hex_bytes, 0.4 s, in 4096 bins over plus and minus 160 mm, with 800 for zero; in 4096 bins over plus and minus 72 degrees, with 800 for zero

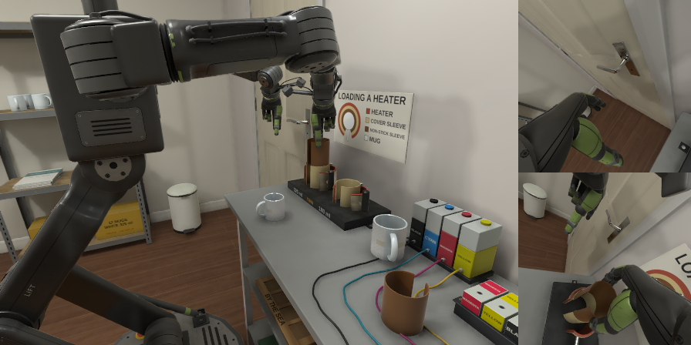R 183 212 910, 3 100 0, 18 0 98, 68, tips 16 6 124, 24 88 125, 6 89 125, -10 42 57, -21 41 52. L 57 197 1075, -1 100 1, -8 0 -100, 93, tips 15 7 124, 24 -101 125, 6 -101 125, -10 -40 66, -21 -39 59. Base. Camera 394, -2 32 95, 100 5 0

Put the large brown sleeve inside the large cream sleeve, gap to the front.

80480084C80080080072D80080080080080080080080080080080080080080080080080080080080080005F800800800800800800800800800800800800800800800800800800
